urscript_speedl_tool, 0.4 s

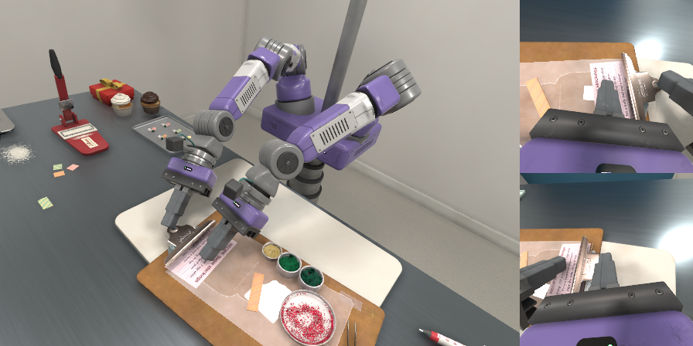R -128 447 407, -29 59 -75, -93 0 36, 0. L -42 464 351, -53 70 -48, -67 1 74, 0. Camera 499, 7 60 80, 99 -12 0

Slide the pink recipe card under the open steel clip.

speedl(in_tool([0.000, 0.000, 0.000, 0.00, 0.00, 0.00]), a=5) # right
rq_move(255) # right
speedl(in_tool([0.000, 0.001, 0.000, 0.00, 0.00, 0.00]), a=5) # left
rq_move(255) # left
